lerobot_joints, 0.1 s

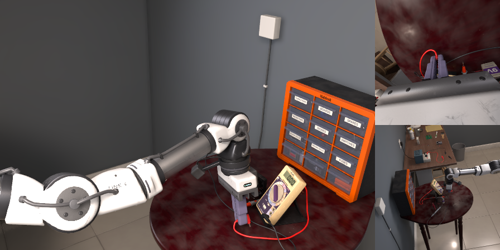R joints -30 62 -32 44 15 -100 18, 793 425 767, 18 -14 -97, -50 84 -22, 6. Torso joints 612. Camera 813 -228 1320, -20 87 -44, 97 22 1
{"j1.pos": -30.1, "j2.pos": 62.1, "j3.pos": -32.3, "j4.pos": 43.7, "j5.pos": 15.0, "j6.pos": -100.0, "j7.pos": 18.2, "grip.pos": 5, "t1.pos": 612.0}

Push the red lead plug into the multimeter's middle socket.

{"j1.pos": -28.2, "j2.pos": 61.1, "j3.pos": -28.4, "j4.pos": 46.4, "j5.pos": 19.9, "j6.pos": -102.3, "j7.pos": 15.2, "grip.pos": 5, "t1.pos": 612.0}
